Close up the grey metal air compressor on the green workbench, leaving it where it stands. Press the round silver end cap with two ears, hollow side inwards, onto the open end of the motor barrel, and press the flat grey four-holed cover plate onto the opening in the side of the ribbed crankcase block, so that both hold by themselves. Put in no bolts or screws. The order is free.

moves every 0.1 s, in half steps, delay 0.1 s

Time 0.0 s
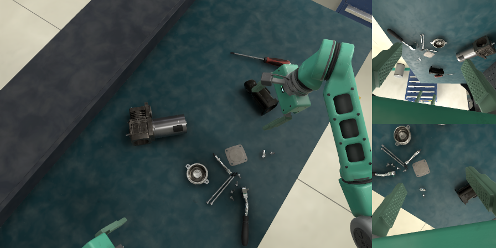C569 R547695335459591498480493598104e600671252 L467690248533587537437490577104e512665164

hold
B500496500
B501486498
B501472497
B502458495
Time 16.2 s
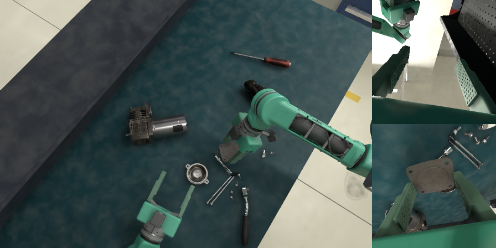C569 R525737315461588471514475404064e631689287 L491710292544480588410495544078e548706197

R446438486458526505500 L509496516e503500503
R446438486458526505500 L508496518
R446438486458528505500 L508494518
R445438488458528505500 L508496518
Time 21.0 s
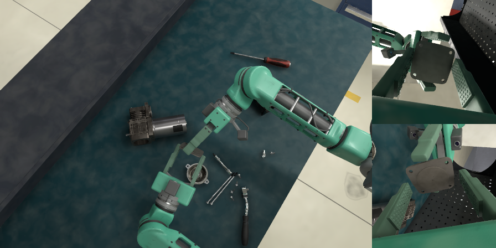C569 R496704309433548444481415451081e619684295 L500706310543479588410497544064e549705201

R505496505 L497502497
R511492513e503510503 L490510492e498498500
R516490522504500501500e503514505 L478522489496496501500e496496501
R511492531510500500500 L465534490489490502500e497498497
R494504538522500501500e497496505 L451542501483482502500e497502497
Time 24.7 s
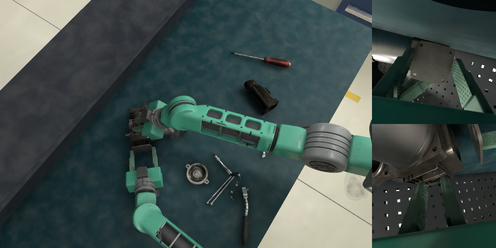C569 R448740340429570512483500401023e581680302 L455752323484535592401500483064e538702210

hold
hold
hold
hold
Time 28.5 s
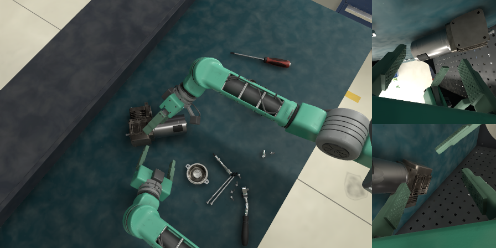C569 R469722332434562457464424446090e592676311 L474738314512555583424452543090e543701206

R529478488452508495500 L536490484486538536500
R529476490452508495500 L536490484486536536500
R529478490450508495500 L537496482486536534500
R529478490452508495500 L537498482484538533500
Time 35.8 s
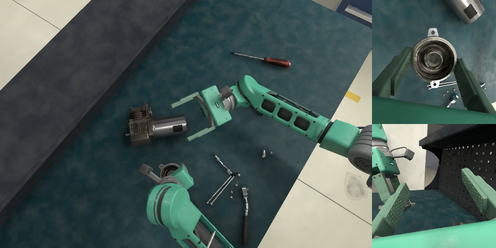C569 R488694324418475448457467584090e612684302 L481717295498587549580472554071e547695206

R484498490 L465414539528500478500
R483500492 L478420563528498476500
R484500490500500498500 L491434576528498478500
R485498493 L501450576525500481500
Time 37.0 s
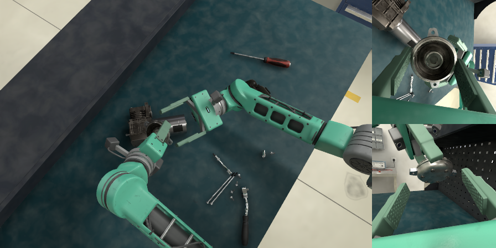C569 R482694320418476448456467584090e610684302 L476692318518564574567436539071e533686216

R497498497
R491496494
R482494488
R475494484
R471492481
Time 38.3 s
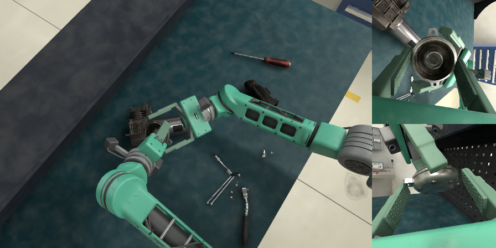C569 R474691315418476448457467584090e605683301 L476692318518564574567437539071e533686216

hold
hold
hold
hold
hold
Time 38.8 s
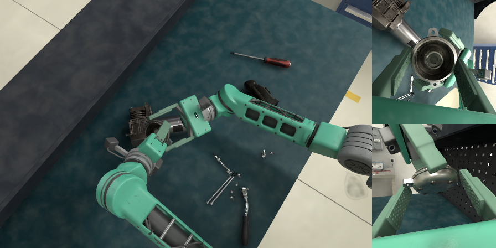C569 R474691315418476448457467584075e605683302 L476692318518564574567437539071e533686216

hold
hold
hold
hold
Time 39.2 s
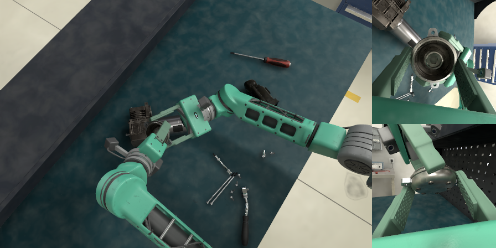C569 R474691315418476449457467584070e605683302 L476692318518565574567436539071e533685216

hold
hold
hold
L500500502502500500523
hold
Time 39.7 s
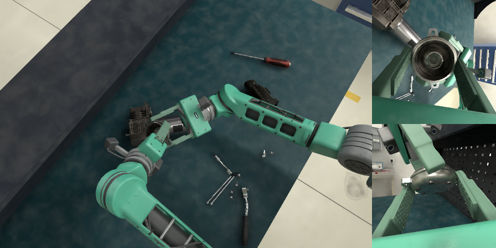C569 R474691315418476449457467584070e605683302 L476692318518564574567436539071e533686215

hold
hold
hold
L500500500
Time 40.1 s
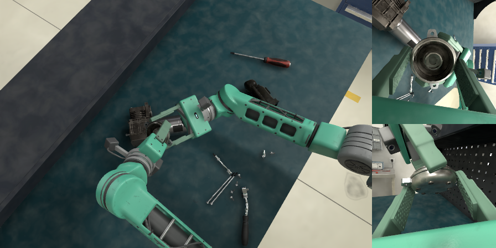C569 R474691315418476448457467584070e605683302 L476692318518564575567436538082e533686215

hold
hold
R503506505 L499496496
R510516512498500498500 L496490489
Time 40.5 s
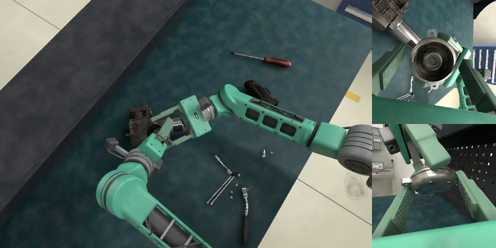C569 R474692315418476448457467584070e605683302 L476692318518564575567436538094e533686215

R517532522498504491500 L492486482500500502500
R524546532498508481500 L488490479497498505500
R532560540497512469500 L483506486495498513500
R537566547495514458500 L476530505495498521500
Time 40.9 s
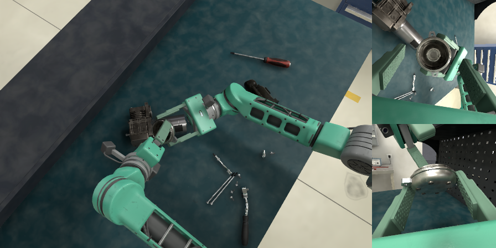C569 R479701321413486453457474587070e610684301 L474690314515566574569440540094e534685214

R538570552495518452500 L472554524494498527460
R540570552493520449500 L469568536491496533460
R542570550493520449500e534496485 L468572540490496537460e508510510
R544572549493518449500 L468576540492496537500
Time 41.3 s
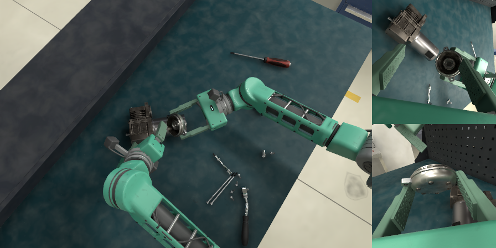C569 R487715331408516465463493593070e618681298 L468703320499572570580458544094e535688217

R544572549495518450500 L466578542491494539500
R544570549495518450500 L466576542492494537460
R544570549495518452500 L468572542492496537460
R541570544494516454500 L468570540492496535460
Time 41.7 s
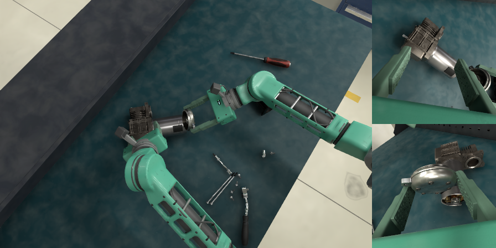C569 R496730341415546475475508597070e620678298 L461719329478573565586483548066e538692220

R531564534496514464500 L471562537493496529460
R514554520497508477500 L476550532495498521467
R503544507498504489500 L483534523499498514500
R498532502 L488524516498498508500
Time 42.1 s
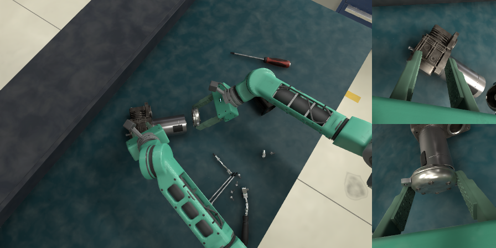C569 R501741346423560479484514598070e618677300 L456729335466571562587499550030e538693223

R498520500500500498500 L494516509
hold
hold
hold
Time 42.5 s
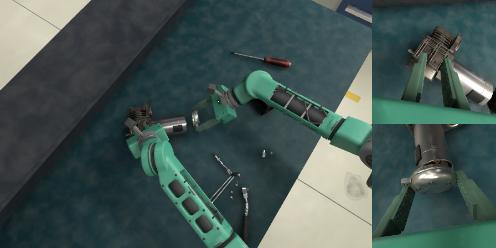C569 R500744346424561479484514598070e617678301 L455731336464571561586500550024e538692224

hold
R498502500 L496504507
R496506499e498510502 L491510512e497494505
R494510501498500500500 L487518520
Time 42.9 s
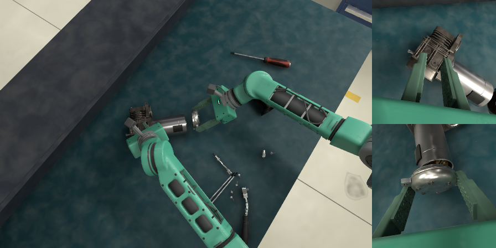C569 R500745346424561479484514598070e617678301 L454732337464571561586500550024e537691225

R492510500498498500500 L485526523
R490510500498498500500 L484530525
R490514500498498500500 L485532523
R492516498 L490534516
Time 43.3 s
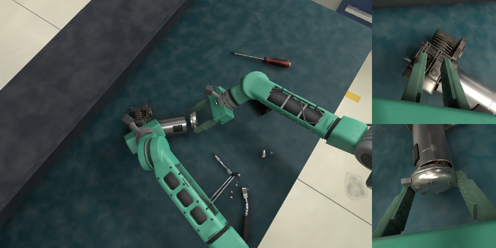C569 R498747346424561477483516597070e615680302 L451738342464571561586500550024e533689230

R492516498498498500500 L495534511
R492514498498498498500 L499530506
R493510503 L502538502
R498506502498500500500 L502544498
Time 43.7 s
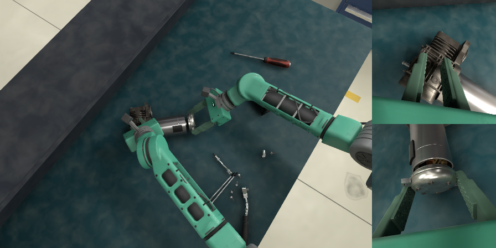C569 R496750346425562475482517597070e612680304 L450740344464569562586500551024e532688231

R500506500498500500500 L505548495
L508550494497500497500
hold
L508550494
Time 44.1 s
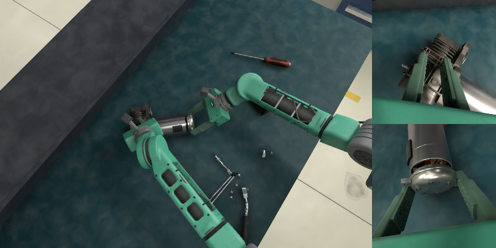C569 R496751346425562475482518597070e612680304 L449740345463568563586500551023e532688231

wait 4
R504498501
hold
hold
hold
R498502498
R495504497498500500500e496506501
R493504496e496512501 Le497504503
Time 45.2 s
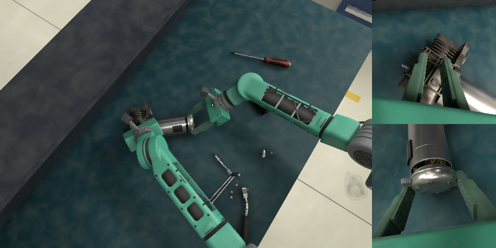C569 R496751345425562475482518597070e612681305 L449740345463568563586500551023e532688231

R495504497498500498500e496514499 Le497500503
R497504497e498512500 Le497494505
R497504497e498510500 Le497494505
R497504495e500512498 Le497494505
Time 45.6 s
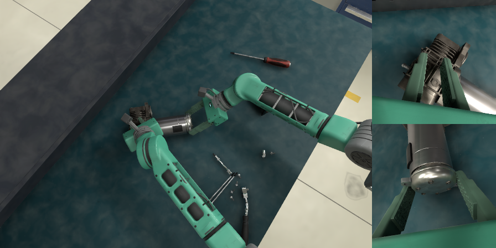C569 R494751345426562475482519597070e611683304 L449740345463568563586500551023e532688231

Re501510496
R497504497
R496506499
hold
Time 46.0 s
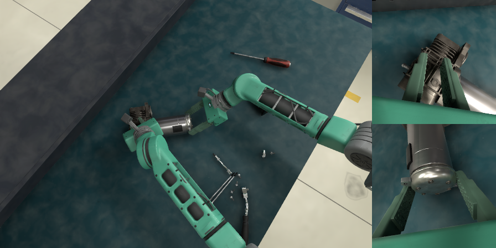C569 R494751345426562475483519597070e612684304 L449740345463568563586500551023e532687231

R495504497
R493504496
R493504496500500500500
R491504496
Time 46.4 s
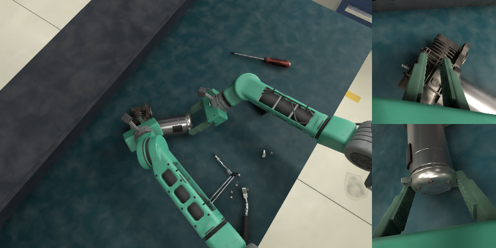C569 R494751345426562475483519597070e611684304 L449740345463568563586500551023e532687231

hold
hold
R497504497
R502506500
R502506502
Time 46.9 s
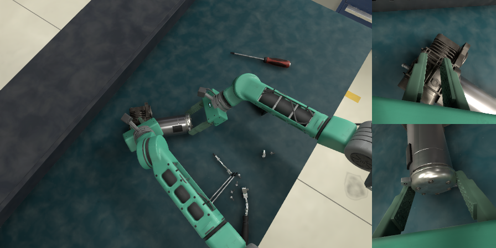C569 R494751345426562475483519597070e612684304 L449740345463568563586500551023e532687231

hold
R500506502
R500506500
R500506498
hold
R499506496
R499506494
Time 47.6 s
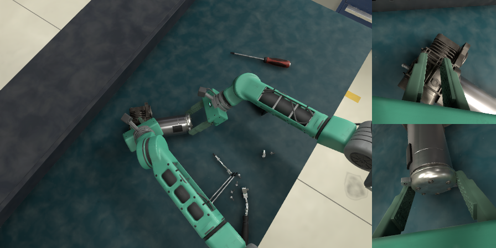C569 R494751345426562475483519597070e612684304 L449740345463568563586500551023e532687231

R500506492
hold
R501506494
R502506500
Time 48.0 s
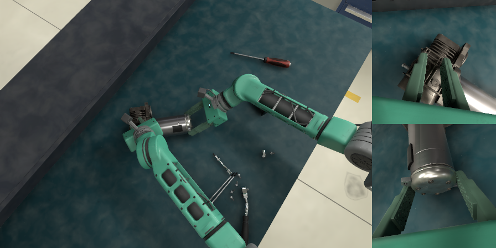C569 R494751345426562475483518597070e612684304 L449740345463568563586500551023e532687231

R501506504
R499506506
R498506502
R498504498
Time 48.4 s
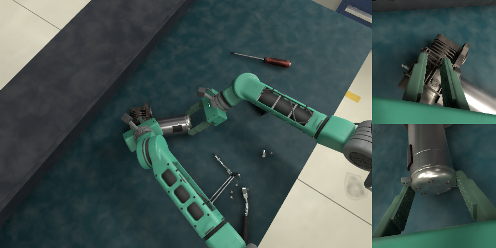C569 R494751345426562474482519597070e611684305 L449740345463568563586500551023e532687231

R497504497
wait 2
R493504496
R490504498500500502500
R488504497
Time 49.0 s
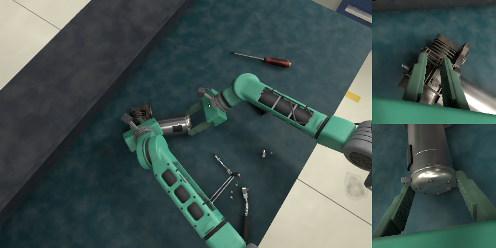C569 R493751345426562474482519597070e611684305 L449740345463568563586500551023e532687231

R486504497
R482504496500500502500
R480502496
R479502495499502504500
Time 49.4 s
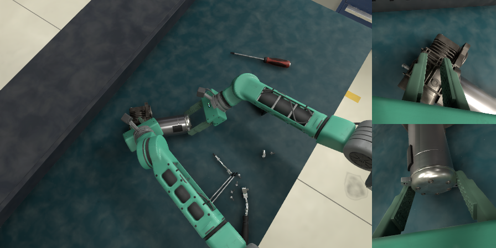C569 R493751345425561474482519597070e611684305 L449739345463568563586500551023e532687231

R481502494
R479502495
R477502495497500503500
hold
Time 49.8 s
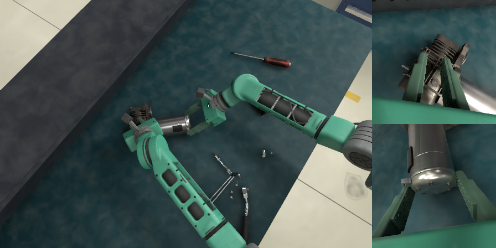C569 R492751345425561475482518597070e610684305 L449739345463568563586500551023e532687232

hold
R485502495
R493502496
R498502498
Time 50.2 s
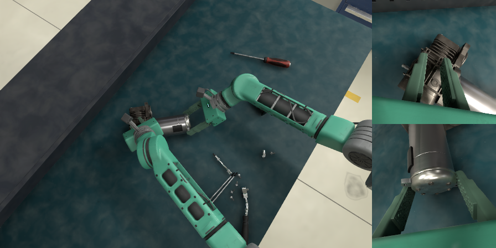C569 R492751345425560474482518597070e611685305 L449739345463568563586500551023e532687231

R505502497
R507502497
hold
hold
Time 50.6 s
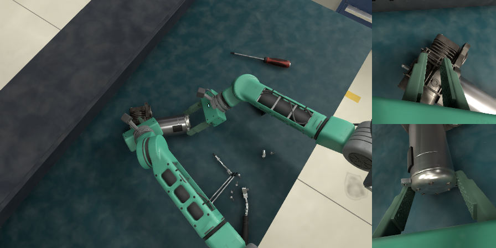C569 R492751345424559474482518597070e611685304 L449740345463568563586500551023e532687231

R504502499498500500516
L508544492
R512492501 L506518491
R523480505 L507488489
R542460512 L510468482
R552450516 L512452482
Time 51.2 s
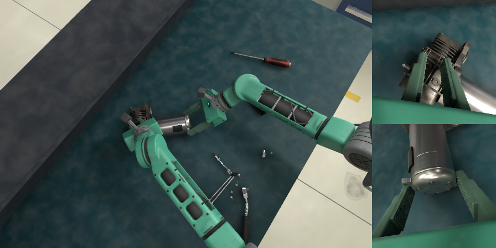C569 R495748346424560475482518597077e614684303 L450738343464570561586500550024e533687231

R547450517 L510458482
R542456514 L510464484
R535468510 L507474485
R523478507 L507482489
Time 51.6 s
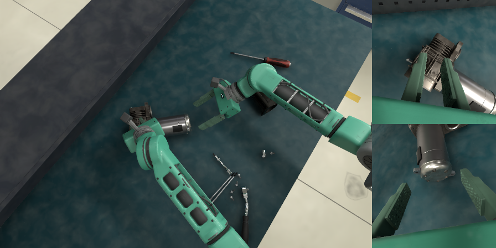C569 R505738349424559474482519597086e620682300 L452730340464570562586500550024e535688227

R511488505
L500496500
hold
hold
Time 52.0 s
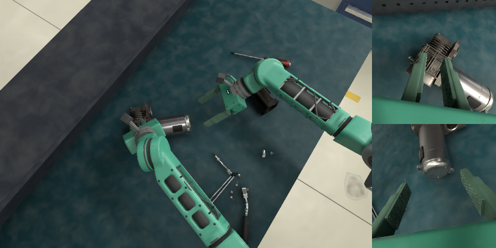C569 R507736350424559474482519597086e621681300 L453728339464570561586500550024e535689227

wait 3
R498502500
hold
R498502500
hold
hold
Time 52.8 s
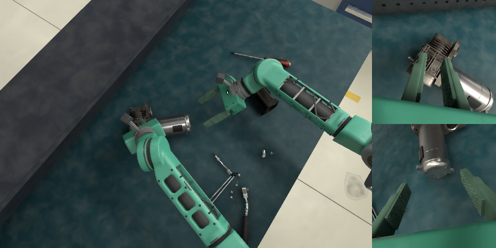C569 R507737350424559474482519597086e621682300 L453728339464570561586500550024e535689227

hold
L500500500500500500540
L500500500500500500540
L500500500500500500540
L500500500500500500540
L500500500500500500540
hold
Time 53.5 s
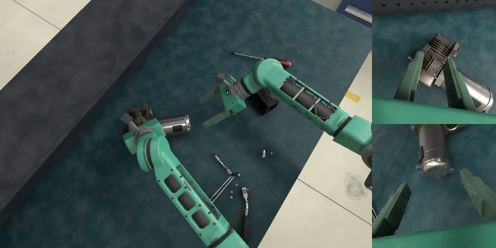C569 R507737350424559474482519597086e621682300 L453728339464570561586500550043e535689227

hold
hold
hold
hold
